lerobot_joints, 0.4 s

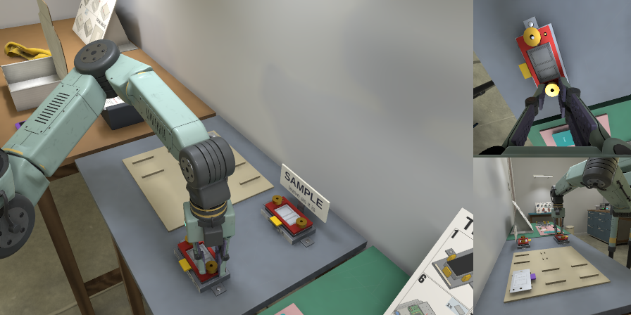R joints -24 112 83 126 68 83 -159, 495 -256 55, -1 0 -100, 83 -56 0, 23. Torso joints 578. Base. Camera 165 -621 673, 59 54 -59, 68 -73 1
{"j1.pos": -23.5, "j2.pos": 111.6, "j3.pos": 82.8, "j4.pos": 126.5, "j5.pos": 68.1, "j6.pos": 82.8, "j7.pos": -158.7, "grip.pos": 19, "t1.pos": 577.6, "forward.pos": 0.0, "left.pos": 0.0, "turn_left.pos": 0.0}

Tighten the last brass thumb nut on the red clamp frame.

{"j1.pos": -23.2, "j2.pos": 109.2, "j3.pos": 81.7, "j4.pos": 126.8, "j5.pos": 69.9, "j6.pos": 84.9, "j7.pos": -147.8, "grip.pos": 10, "t1.pos": 578.5, "forward.pos": 0.0, "left.pos": 0.0, "turn_left.pos": 0.0}
